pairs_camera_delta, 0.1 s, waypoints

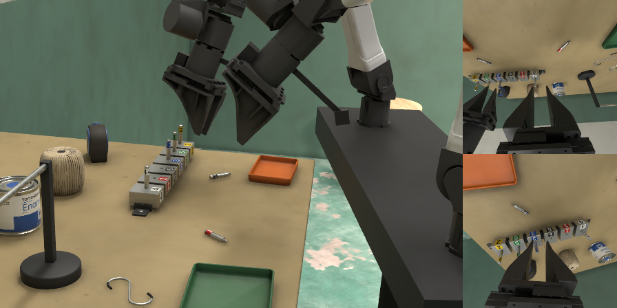R -53 -46 1252, -37 91 20, -36 6 -93, 25. L 22 -29 1073, -66 68 32, -12 32 -94, 24. Camera 461, 4 -95 -32

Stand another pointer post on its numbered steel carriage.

R: position x=+28 y=+16 z=+17 rotation rx=+6.3 ry=-32.8 rz=+0.7 | L: position x=+0 y=+1 z=+0 rotation rx=-0.2 ry=+0.0 rz=-0.4
